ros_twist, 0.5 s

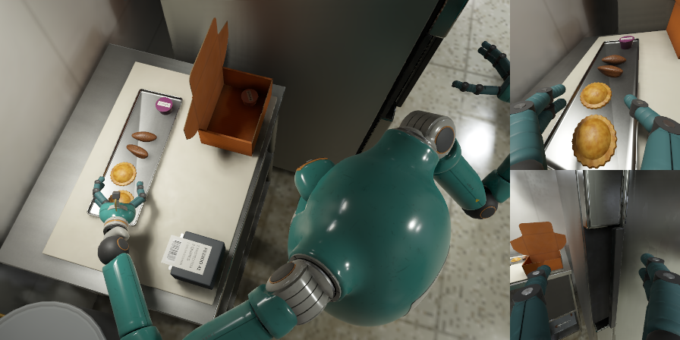R 7 -502 288, 100 0 -7, 0 -100 0, 126, tips 0 -75 146, 12 74 147, -12 74 147. L 576 288 83, 68 -58 -44, -72 -65 -26, 85, tips 0 52 145, 12 -50 146, -12 -51 147. Base. Camera 28 383 1186, 24 -31 -92, -78 -63 1

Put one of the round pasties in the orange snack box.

right_twist: {linear: {x: 0.000, y: 0.000, z: 0.000}, angular: {x: 0.00, y: 0.00, z: 0.00}}
right_gripper: {position: 0.126}
right_thumb: {thumb_x: 0.000, thumb_y: 0.000, thumb_z: 0.000}
right_index: {index_x: 0.000, index_y: 0.000, index_z: 0.000}
right_middle: {middle_x: 0.000, middle_y: 0.000, middle_z: 0.000}
left_twist: {linear: {x: -0.016, y: 0.062, z: -0.005}, angular: {x: -0.32, y: 0.02, z: -0.53}}
left_gripper: {position: 0.085}
left_thumb: {thumb_x: 0.000, thumb_y: 0.000, thumb_z: 0.000}
left_index: {index_x: 0.000, index_y: 0.000, index_z: 0.000}
left_middle: {middle_x: 0.000, middle_y: 0.000, middle_z: 0.000}
cmd_vel: {linear: {x: 0.000, y: 0.000}, angular: {z: 0.000}}
